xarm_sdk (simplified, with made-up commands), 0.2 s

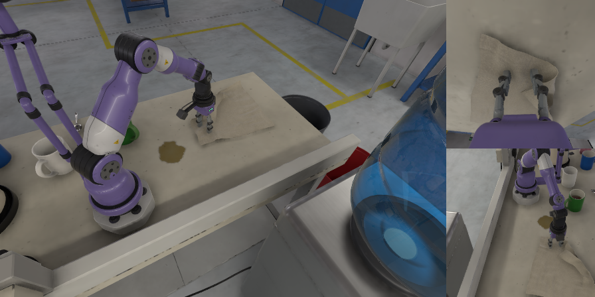R 353 100 15, 1 0 -100, -14 99 0, 35. Camera -4 -369 585, 45 46 -76, 74 -67 4
arm.set_servo_cartesian([353.4, 99.9, 15.2, 179.9, 0.4, -172.2])
arm.set_gripper_position(366)

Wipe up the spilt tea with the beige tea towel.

arm.set_servo_cartesian([350.2, 99.9, 12.2, 180.3, 0.2, -172.2])
arm.set_gripper_position(261)
